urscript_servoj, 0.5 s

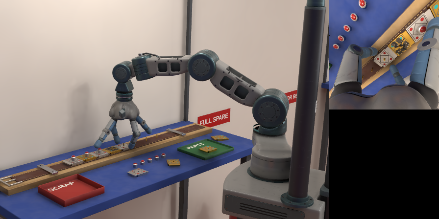R joints 67 -78 54 52 -1 74 30, 632 -47 47, 0 1 -100, 95 -30 0, 55, tips 0 -37 157, 124 0 138, 0 37 157, -124 0 138. Torso joints 556. Base. Camera -378 1567 703, 45 -85 -27, -88 -47 2
servoj([1.1651, -1.3642, 0.9386, 0.9150, -0.0207, 1.2904, 0.5205])
rq_move(167)
set_thumb([0.000, -0.037, 0.157])
set_index([0.124, 0.000, 0.138])
set_middle([0.000, 0.037, 0.157])
set_ring([-0.124, 0.000, 0.138])
set_torso([0.556])
set_base([0.000, 0.000, 0.0000])

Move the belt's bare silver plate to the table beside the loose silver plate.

servoj([1.1746, -1.3752, 0.9496, 0.9134, -0.0175, 1.2774, 0.5186])
set_thumb([0.000, -0.038, 0.158])
set_index([0.125, 0.000, 0.138])
set_middle([0.000, 0.038, 0.157])
set_torso([0.553])
set_base([0.000, 0.000, -0.0004])
